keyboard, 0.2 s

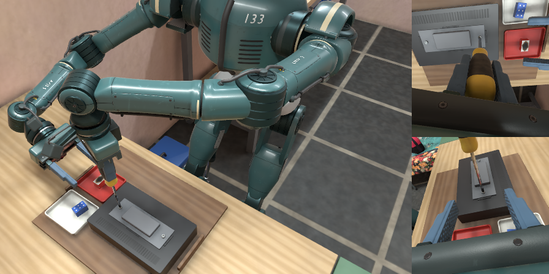R -289 638 500, 77 37 -52, -56 1 -83, 66. L -211 563 446, -1 100 0, -61 0 79, 29. Base. Camera 773, 0 72 69, 100 0 0

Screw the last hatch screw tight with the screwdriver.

L> w2 e23 x28
